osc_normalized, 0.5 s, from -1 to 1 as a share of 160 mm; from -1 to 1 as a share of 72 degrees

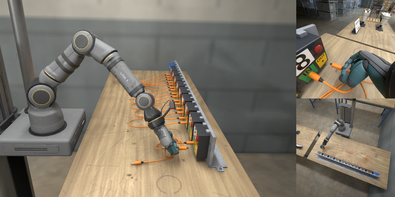R 583 -160 902, 57 20 -80, 2 -97 -23, 0, tips 15 29 90, 16 44 92, 6 37 57. Base. Camera 440 -879 1422, 4 92 -40, 100 -3 3

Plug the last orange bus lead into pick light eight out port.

[0.033, 0.012, -0.020, 0.005, 0.001, 0.006, 0.99, 0.000, 0.000, 0.000, -0.004, 0.000, 0.003, 0.000, -0.006, 0.004, 0.000, 0.000, 0.000]
